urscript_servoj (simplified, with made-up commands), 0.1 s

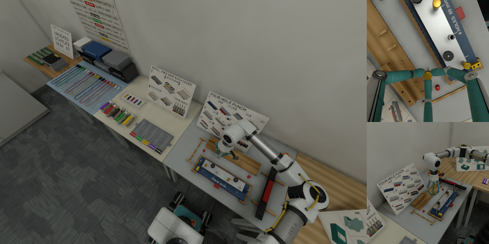R joints 90 24 -84 97 -94 94 133, 488 15 132, 1 1 -100, -49 87 0, 11, tips 0 -13 197, 10 6 198, -10 6 198. Torso joints 311. Base. Camera 94 32 1042, 45 29 -85, 54 -84 0
servoj([1.5744, 0.4257, -1.4722, 1.6862, -1.6336, 1.6412, 2.3154])
rq_move(239)
set_thumb([0.000, -0.013, 0.197])
set_index([0.010, 0.006, 0.198])
set_middle([-0.010, 0.006, 0.198])
set_torso([0.311])
set_base([0.000, 0.000, 0.0000])

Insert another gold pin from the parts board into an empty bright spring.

servoj([1.5673, 0.5028, -1.4711, 1.8856, -1.6109, 1.6518, 2.4384])
rq_move(220)
set_thumb([0.000, 0.009, 0.189])
set_index([-0.019, -0.012, 0.182])
set_middle([0.019, -0.013, 0.182])
set_torso([0.312])
